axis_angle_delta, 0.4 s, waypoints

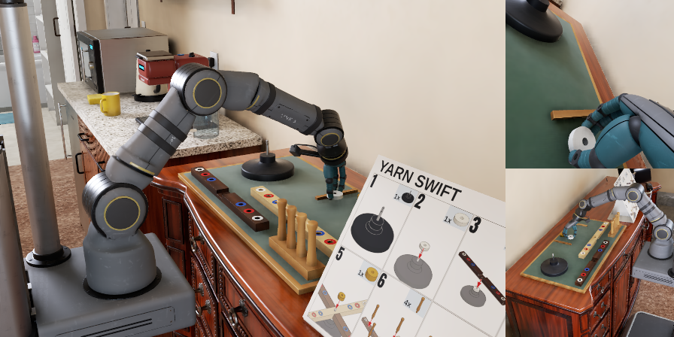R 598 102 44, -1 0 -100, 76 64 0, 30, tips 13 18 105, 18 59 106, 3 61 105. Base. Camera -109 -1013 565, 38 86 -33, 91 -41 -2

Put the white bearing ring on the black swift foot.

position: -1.7 8.4 5.0; rotation: -0.48 -0.86 -0.16 0.7; gripper: 1.5; thumb: 0.0 1.0 -0.2; index: -0.1 -0.7 -0.1; middle: 0.0 -0.3 -0.1
base: 0.1 0.0 0.0
